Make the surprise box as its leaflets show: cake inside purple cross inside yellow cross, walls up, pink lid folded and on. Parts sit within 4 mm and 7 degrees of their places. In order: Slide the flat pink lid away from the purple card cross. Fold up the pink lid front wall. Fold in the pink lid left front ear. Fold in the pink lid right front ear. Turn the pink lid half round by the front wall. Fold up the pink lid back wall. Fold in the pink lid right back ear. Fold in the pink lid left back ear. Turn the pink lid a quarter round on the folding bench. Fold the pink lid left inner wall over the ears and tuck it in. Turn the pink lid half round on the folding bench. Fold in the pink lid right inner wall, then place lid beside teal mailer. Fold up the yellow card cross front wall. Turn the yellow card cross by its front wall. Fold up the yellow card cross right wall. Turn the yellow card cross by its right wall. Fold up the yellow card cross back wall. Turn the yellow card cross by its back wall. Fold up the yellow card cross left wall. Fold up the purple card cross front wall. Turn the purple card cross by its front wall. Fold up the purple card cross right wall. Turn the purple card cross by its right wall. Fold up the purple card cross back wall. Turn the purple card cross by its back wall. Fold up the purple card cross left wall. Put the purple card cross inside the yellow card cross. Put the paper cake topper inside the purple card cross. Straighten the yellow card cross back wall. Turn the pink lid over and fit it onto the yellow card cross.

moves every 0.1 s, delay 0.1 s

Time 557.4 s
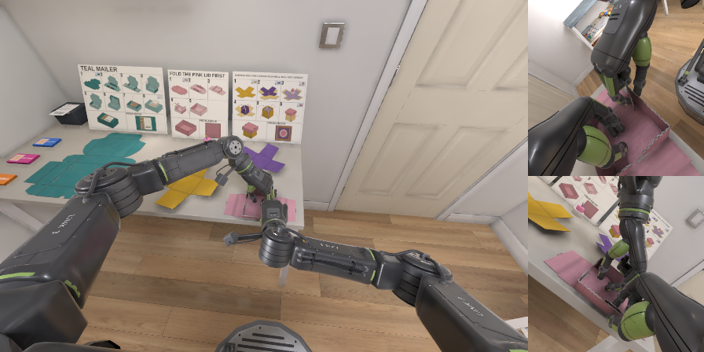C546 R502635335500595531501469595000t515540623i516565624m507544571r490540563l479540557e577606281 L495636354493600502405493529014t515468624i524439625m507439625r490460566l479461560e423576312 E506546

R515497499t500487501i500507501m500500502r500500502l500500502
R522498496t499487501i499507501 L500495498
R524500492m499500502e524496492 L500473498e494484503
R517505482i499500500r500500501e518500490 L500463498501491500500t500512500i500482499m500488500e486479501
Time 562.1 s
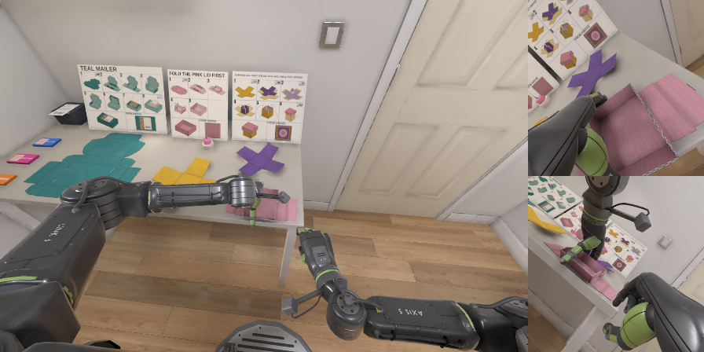C546 R526636317490581557487442580017t515525624i515569625m506544574r490540566l479539560e609600257 L493639350500600500488500401096t515533610i521376612m504381617r487381614l472384594e415580308 E506546

L500496499i500499499m500504503r500499499l500505504
Lm500504503l500505503
L500497499t501500500i500499499m500504503l500504503
Lt500501500i500499499m500504503l500503502
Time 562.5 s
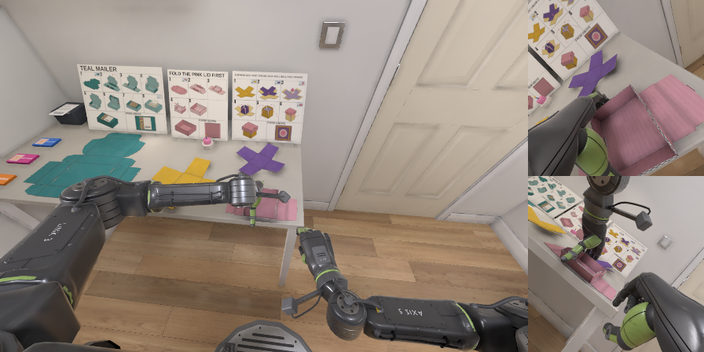C546 R526636317490581558487442580017t515525624i515569625m506544574r490540566l479539560e609600257 L493638350500600500488500401096t515533609i521375610m504386621r487381614l472391598e415579308 E506546

L499497499i500498499m500505503l500505503
L499497499m500506503l500504503
Lt500490506i500505503m500504500r500501501l500496497
L500498499t500496503i500504504m500505501r500504503l500502502
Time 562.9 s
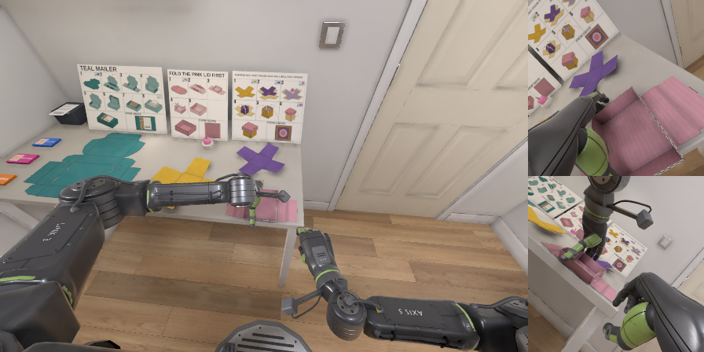C546 R526636317490581558487442580017t515525624i515569625m506544574r490540566l479539560e609600257 L493637350500600500488500401096t515533610i521373609m504392625r487381614l472394601e415579308 E506546

L500498499t500496504i500511509m500504501r500512507l500505503
Lt500504497i500510508m500498500r500512507l500505503
Li500513509r500512504l500502501
Li500514507r500501500
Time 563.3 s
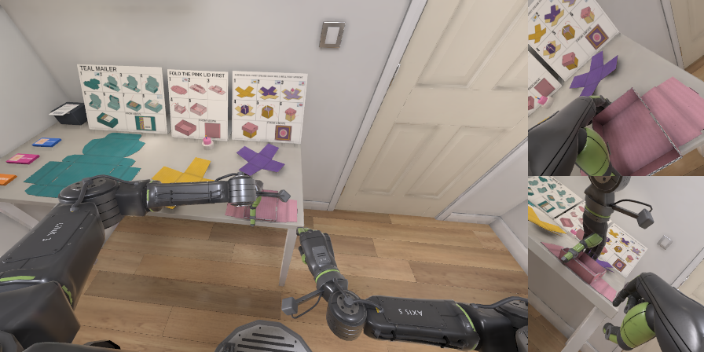C546 R526636317490581558487442580017t515525624i515569625m506544574r490540566l479539560e609600257 L493637350500600500488500401096t515531612i521384619m504394625r487392621l472400604e415579308 E506546

Lt500499500i500509504m500499500r500501500l500497498
Lt500494504i500503501m500502501r500501501
Lt500493504i500499499m500503501r500504501
Lt500494504r500502501
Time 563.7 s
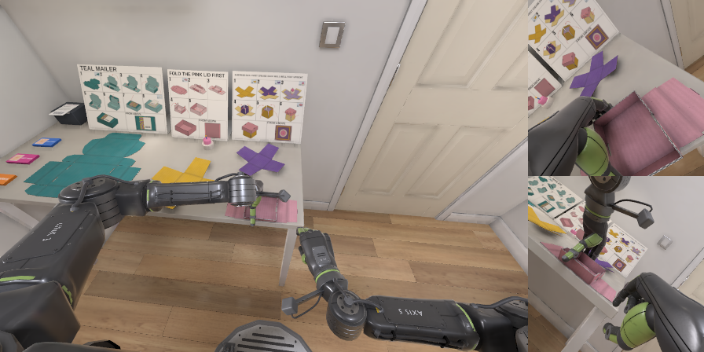C546 R526636317490581558487442580017t515525624i515569625m506544574r490540566l479539560e609600257 L493637350500600500488500401096t515531612i521393623m504393625r487395621l473400605e415579308 E506546

L499498500r500501500l499497499
L499497500i500501500m500501500r500501500
L500497501501508500500
L501498503500522500500t500498501m500501500e486488498
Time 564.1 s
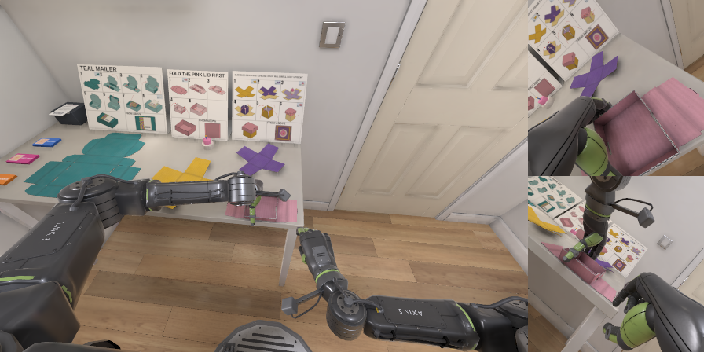C546 R526636317490581557487442580017t515525624i515569625m506544574r490540566l479539560e609600257 L493636350500600500486500401096t515526615i521393623m504395625r488397622l472398604e414578308 E506546

L500499503500531500500t500497501i500502501m500502500r500501500l500501500
L500498503500534499500t500497502
L502499503500534499500t500496502i500502501
L502499503500534500500t499499501i500501500
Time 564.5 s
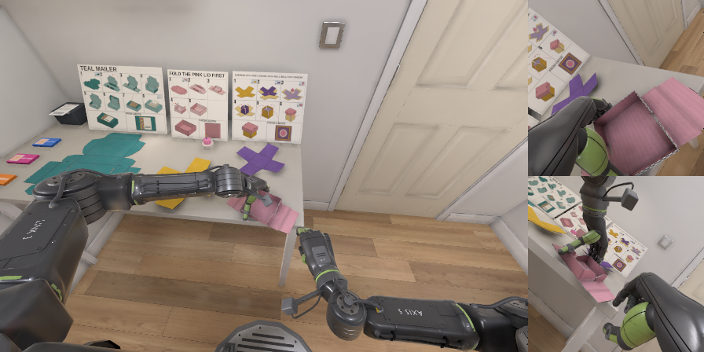C546 R526636317490581558487442580017t515525624i515569625m506544574r490540566l479539560e609600257 L493636351500600500444499417096t516524616i521394623m504397625r488398622l472399604e409573307 E506546

L503499503500533500500r500501500e500482505
L503499503500532499500
L503499502501530499500e507490506
L503499501501530499500t500499500
